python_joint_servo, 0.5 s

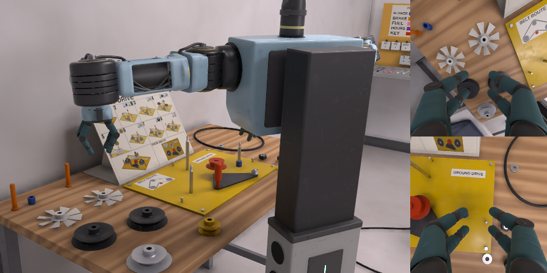R joints 94 54 -118 118 61 -44 131, 476 -140 129, 37 27 -89, 58 -81 -1, 35, tips 19 -26 131, 19 25 131, -19 25 131, -19 -26 131. L joints 92 110 -97 125 -94 86 -75, 305 451 200, 0 0 -100, 0 -100 0, 33, tips 19 25 131, 19 -25 132, -19 -25 132, -19 24 132. Torso joints 781. Base. Camera -880 662 608, 87 -40 -30, -41 -91 2
right.servo_j([1.645, 0.938, -2.067, 2.060, 1.067, -0.772, 2.292])
right.gripper.move(0.035)
right.move_thumb(0.019, -0.026, 0.131)
right.move_index(0.019, 0.025, 0.131)
right.move_middle(-0.019, 0.025, 0.131)
right.move_ring(-0.019, -0.026, 0.131)
left.servo_j([1.608, 1.920, -1.694, 2.187, -1.632, 1.505, -1.300])
left.gripper.move(0.033)
left.move_thumb(0.019, 0.025, 0.131)
left.move_index(0.019, -0.025, 0.132)
left.move_middle(-0.019, -0.025, 0.132)
left.move_ring(-0.019, 0.024, 0.132)
torso.move(0.781)
base.move(0.000, 0.000, 0.000)

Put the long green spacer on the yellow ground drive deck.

right.servo_j([1.661, 1.333, -2.127, 1.962, 1.467, -0.564, 1.472])
right.move_index(0.019, 0.026, 0.131)
left.servo_j([1.606, 1.918, -1.696, 2.185, -1.634, 1.503, -1.300])
left.move_index(0.019, -0.024, 0.131)
left.move_middle(-0.019, -0.024, 0.131)
left.move_ring(-0.019, 0.024, 0.131)
